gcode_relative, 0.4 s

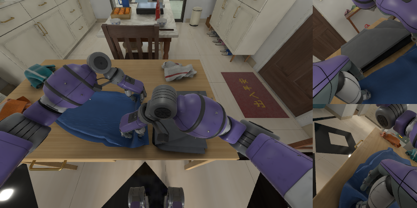R 333 85 796, 0 0 -100, 0 100 0, 24, tips 15 27 124, 21 66 125, 4 66 125, -12 67 121. L 498 91 800, 0 0 -100, 0 100 0, 1, tips 15 -41 123, 21 -58 126, 4 -57 125, -13 -52 122. Base. Head 0 54. Camera 182 0 1216, 58 0 -81, 0 -100 0

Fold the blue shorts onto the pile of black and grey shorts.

T1 G91 G1 X0.1 Y-1.5 Z2.2 A0.0 B0.0 C0.0 S37.6
T1 M100 (thumb) -0.4 -5.0 0.0
T1 M100 (index) -0.3 5.6 0.0
T1 M100 (middle) 0.0 5.6 0.0
T1 M100 (ring) 0.0 5.4 0.1
T2 G91 G1 X0.0 Y0.0 Z0.0 A0.0 B0.0 C0.0 S0.0
